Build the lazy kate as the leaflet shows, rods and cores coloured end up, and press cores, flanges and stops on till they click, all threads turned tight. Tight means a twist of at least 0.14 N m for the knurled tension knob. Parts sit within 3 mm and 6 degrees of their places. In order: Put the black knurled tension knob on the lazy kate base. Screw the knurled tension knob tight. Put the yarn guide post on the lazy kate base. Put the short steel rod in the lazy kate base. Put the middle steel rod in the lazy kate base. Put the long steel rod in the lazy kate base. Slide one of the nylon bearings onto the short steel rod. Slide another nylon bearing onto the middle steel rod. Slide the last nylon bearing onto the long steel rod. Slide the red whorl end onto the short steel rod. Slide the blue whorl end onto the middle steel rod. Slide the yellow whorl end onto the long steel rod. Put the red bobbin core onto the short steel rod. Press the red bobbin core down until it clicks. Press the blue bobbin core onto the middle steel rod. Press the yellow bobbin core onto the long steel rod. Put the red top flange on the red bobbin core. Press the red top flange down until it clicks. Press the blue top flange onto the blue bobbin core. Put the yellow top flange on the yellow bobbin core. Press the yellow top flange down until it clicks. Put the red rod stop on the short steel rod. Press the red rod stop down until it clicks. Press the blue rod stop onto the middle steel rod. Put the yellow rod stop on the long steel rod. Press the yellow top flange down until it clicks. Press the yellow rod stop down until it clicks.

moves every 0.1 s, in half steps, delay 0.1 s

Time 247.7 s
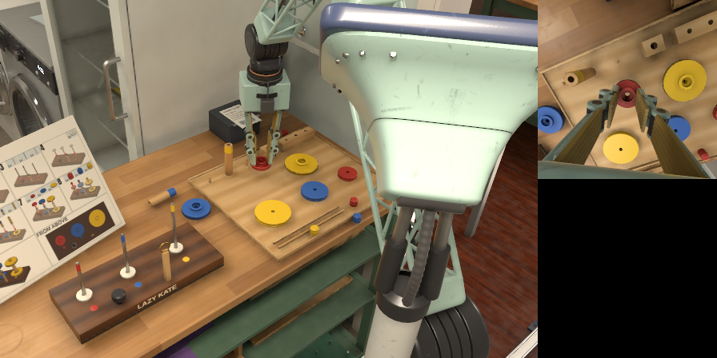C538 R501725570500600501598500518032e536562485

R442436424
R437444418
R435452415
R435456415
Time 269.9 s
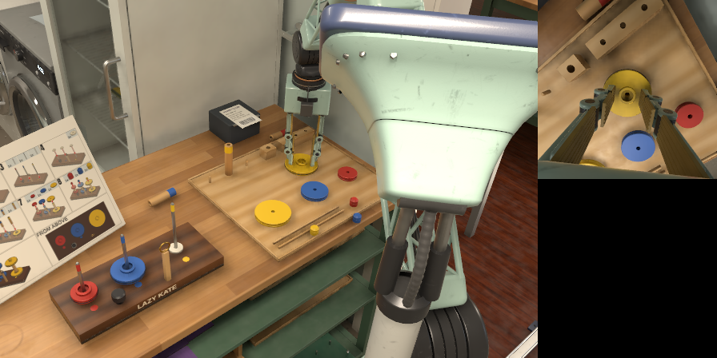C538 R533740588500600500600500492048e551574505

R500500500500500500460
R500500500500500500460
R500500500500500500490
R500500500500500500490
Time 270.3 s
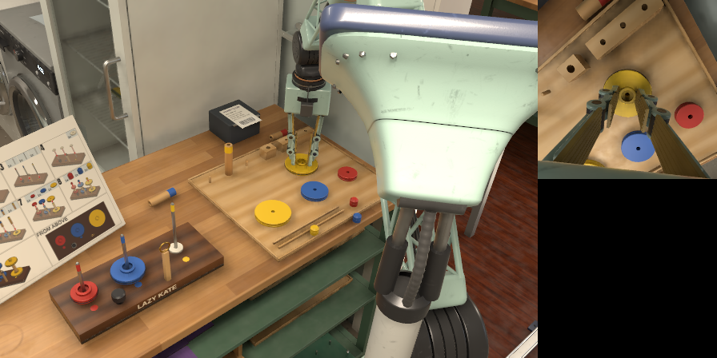C538 R533741588500600500600500492032e551574505

R500500500500500500490
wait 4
R495480493
R487460482
R467446456
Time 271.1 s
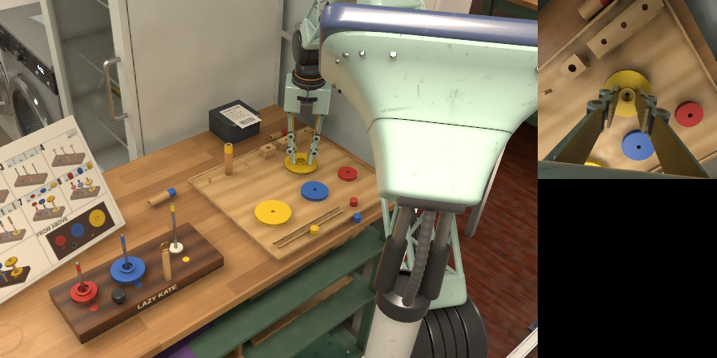C538 R532737586500600500600500492032e551571502

R448448435
R435450419
R433454413
R433458413
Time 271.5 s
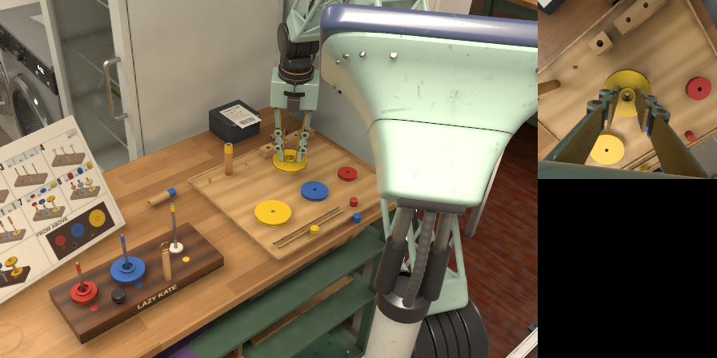C538 R520727571501600502600499492032e545561487

R433458413
R433458413
R433458413
R433458413
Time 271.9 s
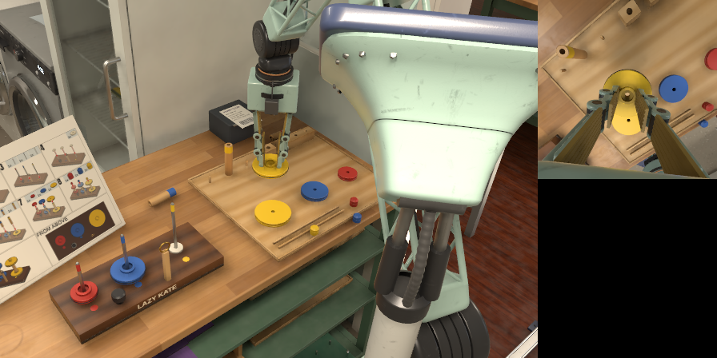C538 R506718553501600502600499492032e541553472

R433458413
R431458413
R433458413
R433458413
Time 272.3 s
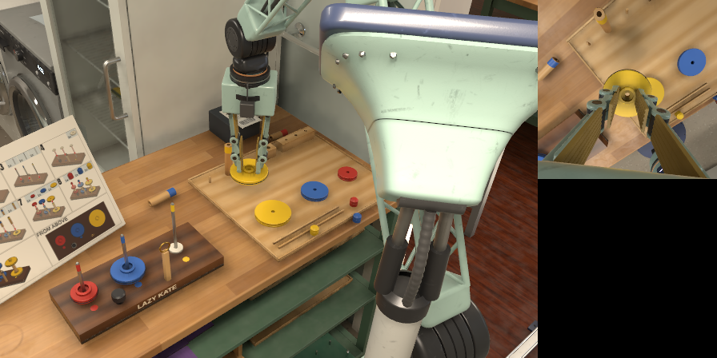C538 R492710535501600502600499492032e537547457

R433458413
R431460413
R431458415
R433460415
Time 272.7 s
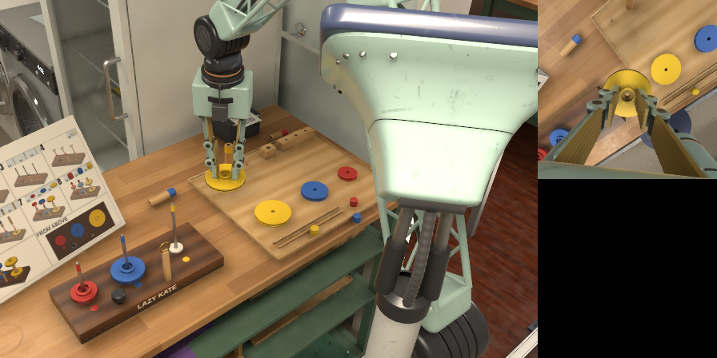C538 R478701517501600502600499492032e536543444

R438460420
R450470439
R466480459
R481490481
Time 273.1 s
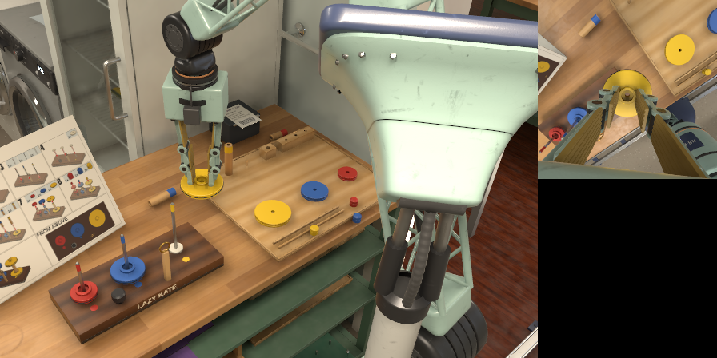C538 R468695504501600502600499492032e535541435

hold
hold
hold
R500500500
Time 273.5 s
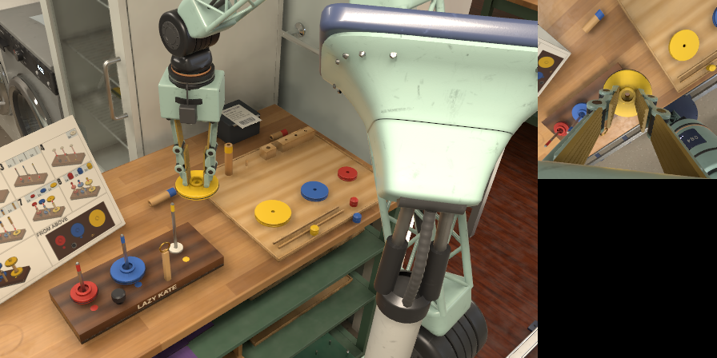C538 R467694503500600500600500492032e535541436

hold
R498500498
R495502497
R488502490
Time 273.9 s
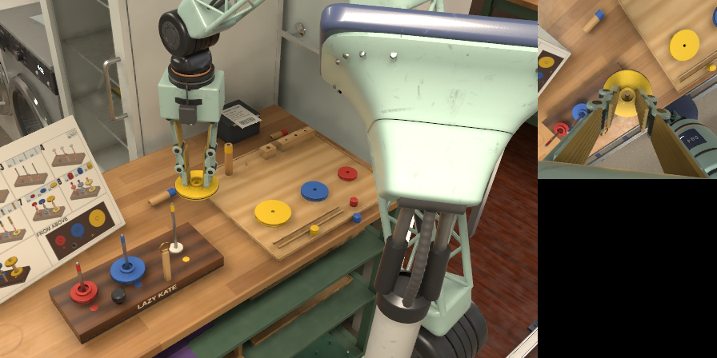C538 R467695503500600500600500492032e535541436

R479502481
R468502472
R459504466
R459504466
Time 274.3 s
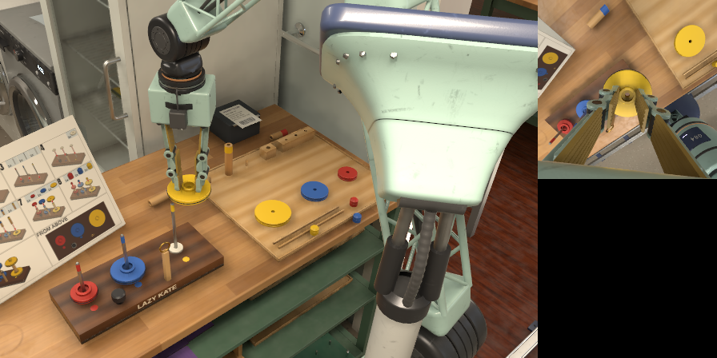C538 R461695498501600500600499492032e532541434

R463502469
R472502476
R482502485
R493504493
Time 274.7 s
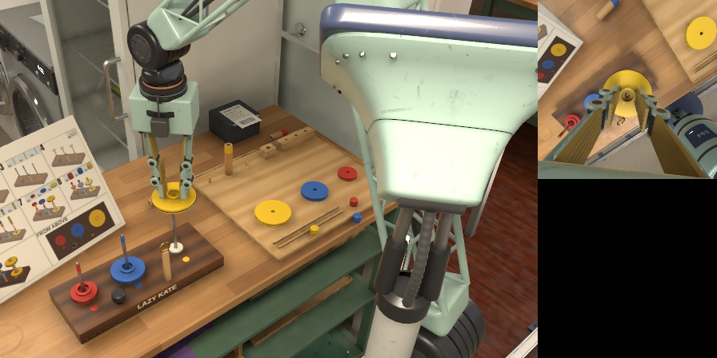C538 R455696492501600501600499492032e529542433

R498508498
R500514500
R500516500
R500522500
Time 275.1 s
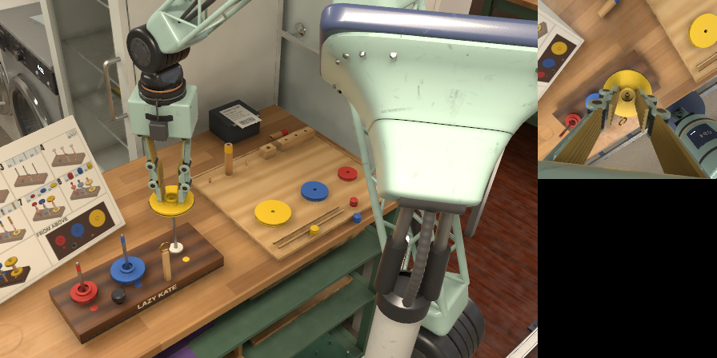C538 R455699492500600500600500492032e528542434

R500532500
R500554500
R500576500
R500594500
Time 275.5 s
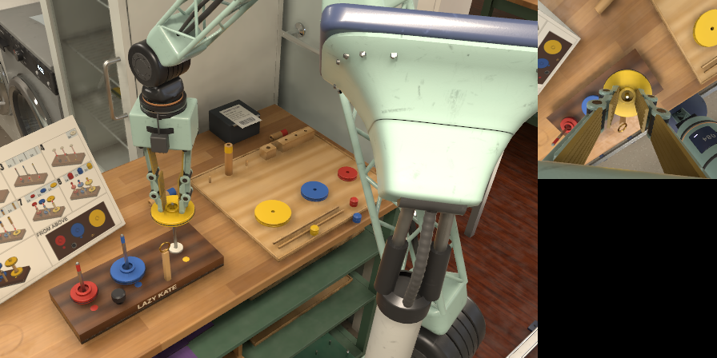C538 R455709492500600500600500492032e523545438

R500602500
R502592500
R500574500
R502548498
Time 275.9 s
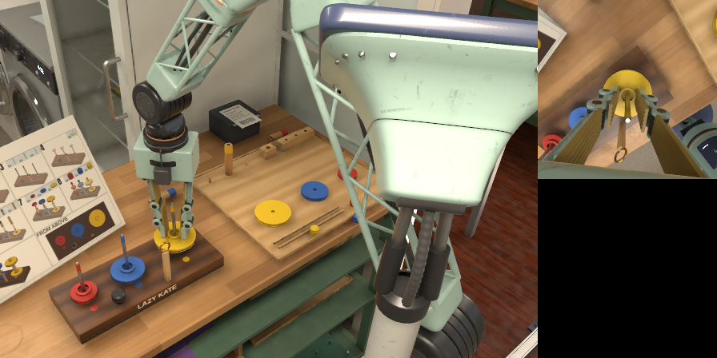C538 R455728492500600500600499492032e512552446

R500528500
R500512500
hold
hold
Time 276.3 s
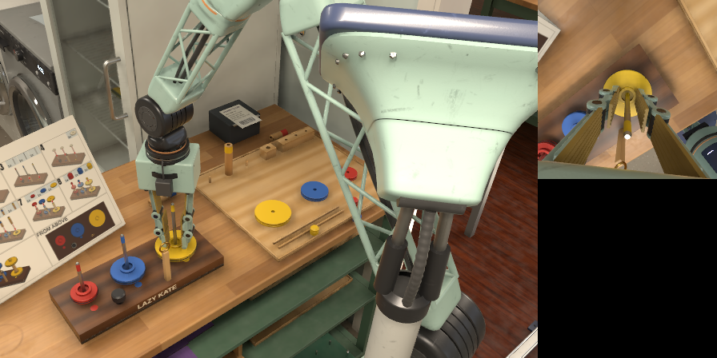C538 R455732492500600500600500492032e510553448

hold
R500502500500500500511
hold
hold
hold
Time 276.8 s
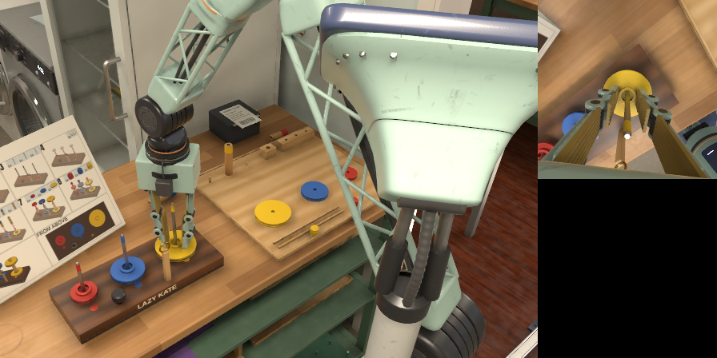C538 R455732492500600500600500492043e510553448

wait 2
R500484500
R500464500
R500446500
R500436500
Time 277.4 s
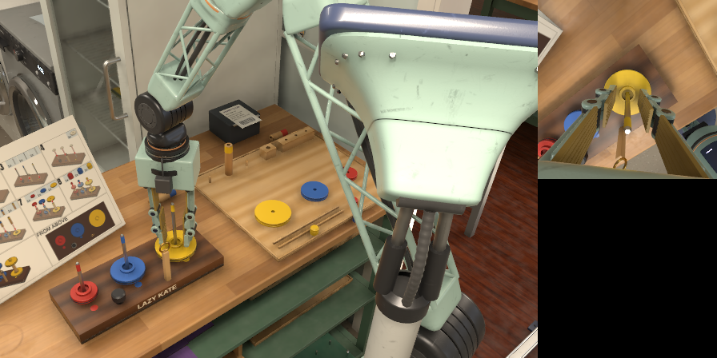C538 R455727492500600500600500492043e514550445

R500420500
R500400500
R503392504
R506392513
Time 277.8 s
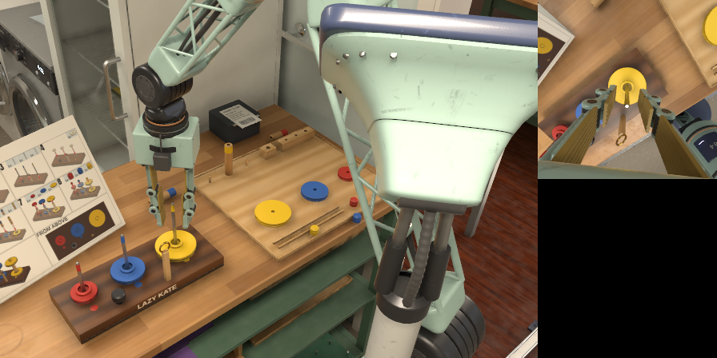C538 R455710492499600501600501492043e525544437

R518410542500498500500
R533434570500494500526
R544464591500490500500
R547484600502486500500
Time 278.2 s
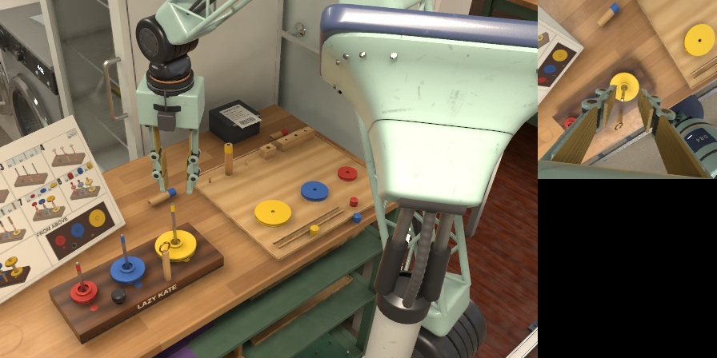C538 R459693502499600501600501495051e533541436

R550502604504484501500
R552512606506482501500
R552520604508482501500
R550522604508482501500
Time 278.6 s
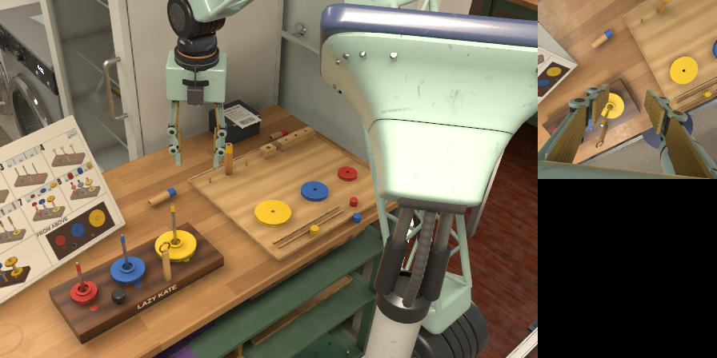C538 R469693522496600501600503507069e535544446

R549526602508482501500
R549530602510482501500
R549532602510482501500
R549532602510482501500
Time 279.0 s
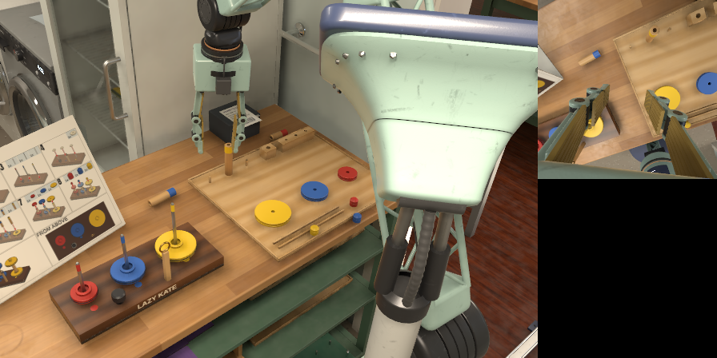C538 R479698543494600504598505520069e537548458

R549534602510482499500
R549534600510482499500
R549534602510482501500
R549534602510484501500
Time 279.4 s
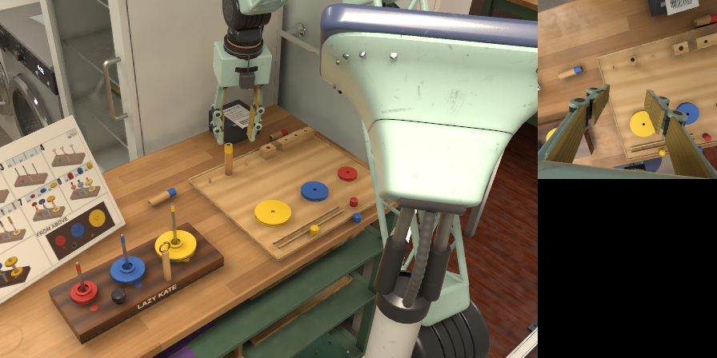C538 R489704563493599507594505533069e538554472

R549534600510484501500
R547536600510482501500
R549534602510482501500
R549534602510482501500
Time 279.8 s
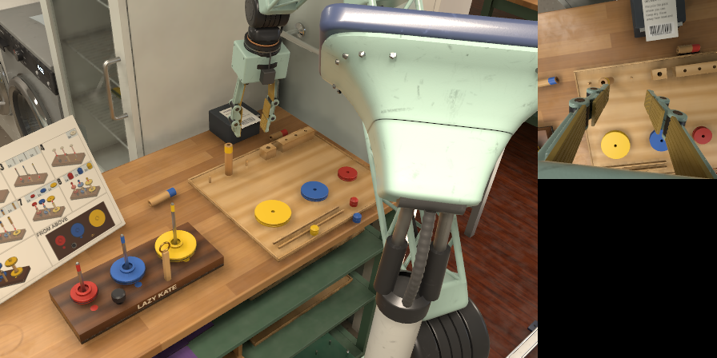C538 R499711583490599510589504545069e542561486

R549534602510484501500
R549536600510484501500
R551536600510484499500
R549540598510484499500
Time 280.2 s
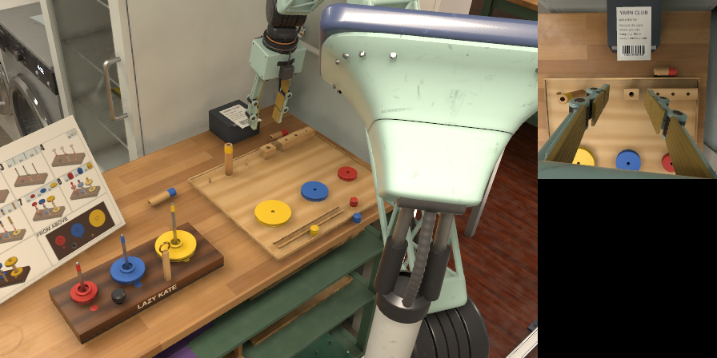C538 R508717604488598513583503555069e546571500

R546546592508488501500
R541550583508494501500
R529548560
R517542534506498499500
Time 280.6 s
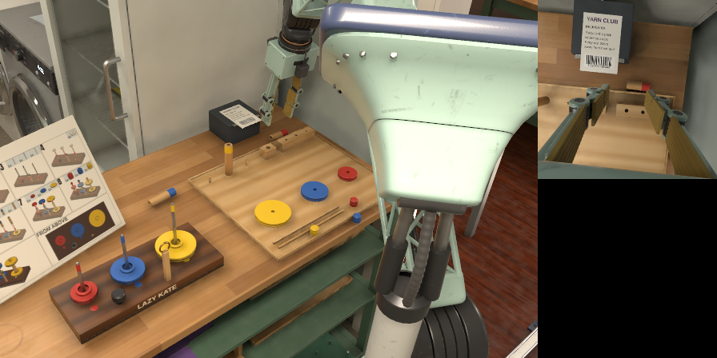C538 R517726621487598514579502562069e550581512

R508524513
R503512504
hold
hold
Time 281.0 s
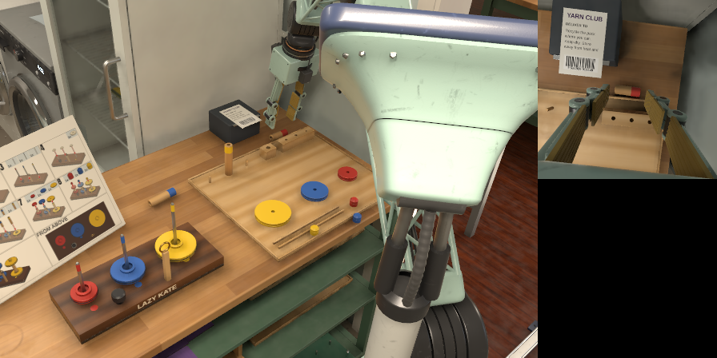C538 R518730624487598516578501562069e550583514

hold
hold
R498516502500492500500
R495534507500486500500
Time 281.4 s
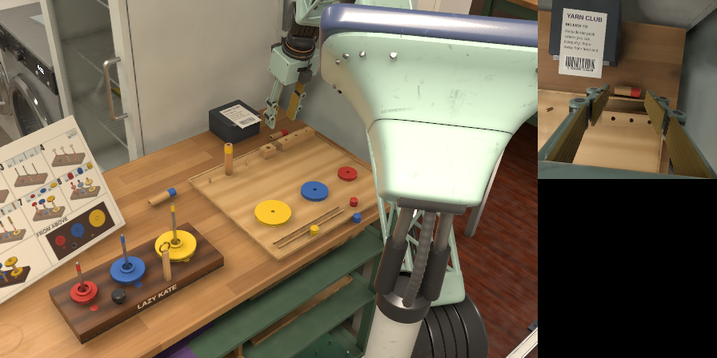C538 R518730624487598516578500563069e550583514

R492556511
R492562511500496500500
R493556507
R495538505
